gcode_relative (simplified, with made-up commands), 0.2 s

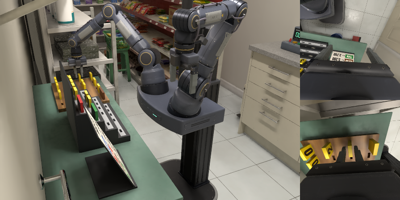R 369 -591 60, -1 0 -100, -99 10 1, 25. L 241 359 331, 0 0 -100, 0 100 0, 110. Base. Camera 788 1098 724, -44 -78 -45, -87 49 0

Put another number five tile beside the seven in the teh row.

T1 G91 G1 X0.0 Y0.0 Z0.0 A0.0 B0.0 C0.0 S3.0
